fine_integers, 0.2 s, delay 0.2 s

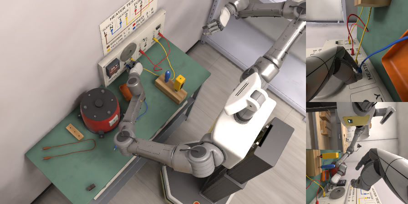R 438 -397 371, 61 54 -57, -45 84 32, 19, tips 15 26 134, 17 76 135, 7 47 80, -10 43 71. L 728 -113 81, 80 -13 -58, 13 99 -5, 1, tips 16 -37 134, 17 -61 135, 7 -48 67, -11 -47 59. Base. Camera 135 641 1755, 19 -36 -92, -81 -58 6
43832,-39687,37149,-3667,22248,6276,1892,1458,2606,13370,1657,7554,13516,718,4682,7966,-1037,4316,7111,72755,-11289,8068,1110,21926,-1285,92,1638,-3742,13419,1721,-6067,13546,690,-4841,6737,-1077,-4725,5930,0,0,0

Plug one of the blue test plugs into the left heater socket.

43839,-39684,37148,-3670,22250,6273,1927,1494,2536,13357,1579,7515,13500,715,4692,7985,-1036,4317,7119,73412,-11290,7975,1098,21922,-1270,20,2140,-6753,12113,2328,-3172,12046,685,-4840,6749,-1077,-4625,6030,2,1,0
